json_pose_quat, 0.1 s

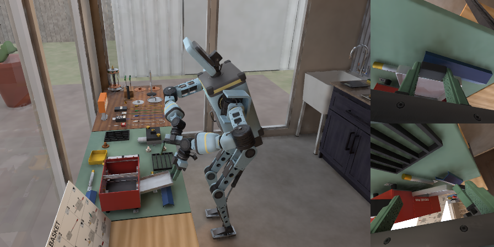R 422 265 898, 34 71 -62, -90 44 1, 110. L 421 441 870, 41 6 -91, -13 99 1, 39. Base. Camera 536 1734 1840, -12 -89 -45, -99 14 0
{"right": {"position": [0.422, 0.265, 0.898], "rotation": [0.368, -0.476, 0.764, 0.234], "gripper": 0.110}, "left": {"position": [0.421, 0.441, 0.870], "rotation": [0.211, -0.064, 0.975, 0.018], "gripper": 0.039}, "base": [0.000, 0.000, 0.000]}

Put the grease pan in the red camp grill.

{"right": {"position": [0.422, 0.264, 0.898]}, "left": {"position": [0.422, 0.444, 0.868], "rotation": [0.223, -0.047, 0.974, 0.013], "gripper": 0.000}}
